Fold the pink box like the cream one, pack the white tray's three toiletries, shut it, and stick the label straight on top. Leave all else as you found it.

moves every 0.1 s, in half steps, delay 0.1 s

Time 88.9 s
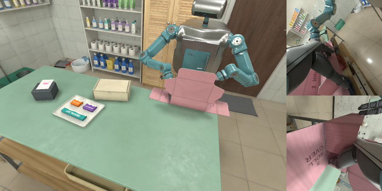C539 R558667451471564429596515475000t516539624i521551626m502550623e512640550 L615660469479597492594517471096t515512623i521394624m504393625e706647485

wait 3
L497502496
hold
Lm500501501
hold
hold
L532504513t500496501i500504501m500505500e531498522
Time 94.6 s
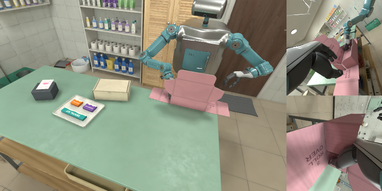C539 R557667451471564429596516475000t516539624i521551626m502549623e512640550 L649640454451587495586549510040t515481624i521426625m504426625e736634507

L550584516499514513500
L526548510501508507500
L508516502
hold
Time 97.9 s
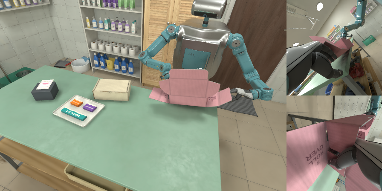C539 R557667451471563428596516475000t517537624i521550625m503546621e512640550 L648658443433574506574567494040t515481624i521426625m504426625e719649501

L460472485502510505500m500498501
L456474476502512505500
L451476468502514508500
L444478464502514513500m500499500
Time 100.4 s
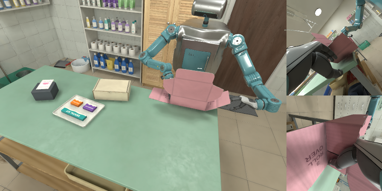C539 R558667451470563429595516474000t516538624i521550625m504547622e512640550 L648661427433573515571569485040t515481624i521426626m504425625e708644482

L478454499501504503500
L460458503500504504500
L445462508502506505500
L429468518505506512500
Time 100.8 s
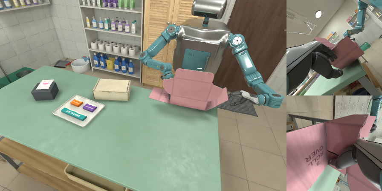C539 R558667451470563429595516474000t516538624i521550625m504547622e512640550 L643650428432571517569570483040t515481624i521426626m504426625e707642480

L416476524507504520500e461522504
L412490527508504527500e453530511
L420502524508504527500
L451506514505502519500
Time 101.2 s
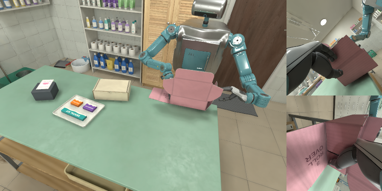C539 R558667451470563429595516474000t516538624i521550625m504547622e512640550 L625646433422559523557581484040t515481624i521426626m504426625e699646480

L482504504
Li500499499
hold
hold
hold
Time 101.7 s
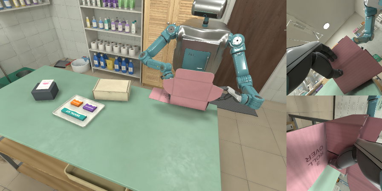C539 R558667451470563429595516474000t516538624i521550625m504547622e512640550 L621646434419554524552584485040t515481624i521426625m504425625e694649481

L486502501
L470504504501502503500i500499501
L467510507
L471518507
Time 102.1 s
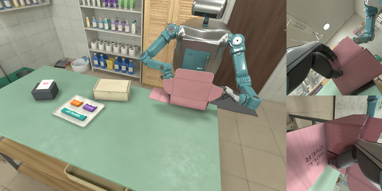C539 R558667451470563429595516474000t516538624i521550625m505547622e512640550 L617646435419553525551585485040t515481624i521426625m504425625e692650481

L473522503
L474522502498500492500i499498500
L477518501493500476500
L480514503488498456500
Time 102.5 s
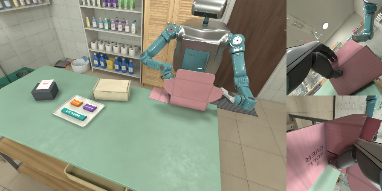C539 R558667451470563429595517474000t516537624i521550625m504548622e512640550 L612650436421556524554583484040t515481624i521425625m504426625e689651481

L480512503485498448500
L479514504483500447500t500499500i501501500
L482518504483500447500
L482522504484500450500
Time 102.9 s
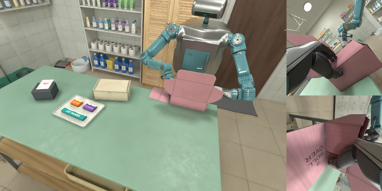C539 R558667451469564429595517474000t516537624i521550625m504548622e512640549 L610652436442580517577560477041t515482624i521425625m504427625e693645476

L487532502491500467500t500498500m499498502
L495538502
L497532501
Lt501497500m500501500
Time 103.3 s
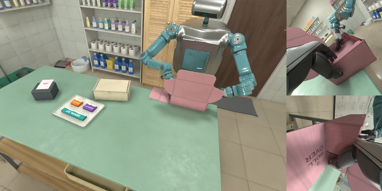C539 R558667451469563429595517474000t516537624i521550625m504548622e512640550 L609658437462592511588539474043t515482625i521425625m503424626e692642472

L498508499t501496500
Lm501501499
L498510499m501502499
L499518497499500493500t501496499i499501500
L499528497498502487500t501495499
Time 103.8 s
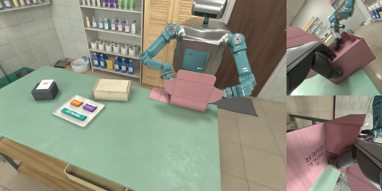C539 R558667451469563429595517474000t516537624i521550625m504548622e512640550 L609659437462592511588539473042t515482625i521425625m504424626e692642473

L497526496493502484500i499502500m500502500
L493522496487500482500i500502500
L491516495481498480500t500498500m500502500
L490512492477498480500
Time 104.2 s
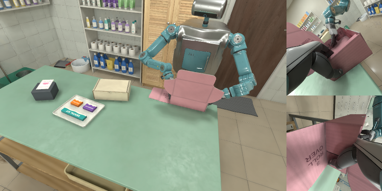C539 R558667451469563429595517474000t516537624i521550625m504548622e512640550 L609663436472596506591528471039t516480624i520426625m504425625e691641471

L488510493469498481500
L488508493467496482500t499498500
L491504495479498488500
hold
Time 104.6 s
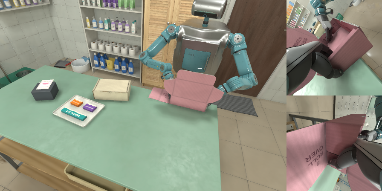C539 R558667451469563429595517474000t516537624i521550625m504548622e512640550 L608665434487598485595508469040t516481624i521426625m504426625e691640470

L497502496
Lt498497500i501501500
R494520499500500500500t503531485i498479489m500495497 Lt498498500m500503500
R494514499502504497500t501511496i499493497m500498499 L506504494t499499500m500505500
R495506497503506490500t500499500i500501500m500501500 L512504491501502503500t500498500i499501500m499500500
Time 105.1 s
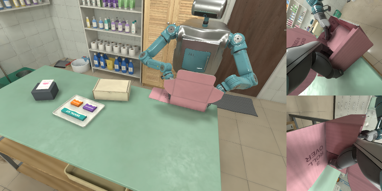C539 R557667451469564429595517473000t516537624i521550625m504548622e512640550 L607665434488598482595506469040t516481625i522426626m504427625e691639470

R496494495506508485500i500502500m500501500 L516504488502502505500t501483496i499511498m500504498
R496484495509508484500t501499500i500502500m500502500 L514502492502502508500t503468490i499521494m500509496
R498472495513506484500t501499499i500503500m500502500 L509502496505502512500t504461484i499527491m501514495
R498466495516506484500t500496499i500507500m500506500 L505500498506502515500t503471487m500509497
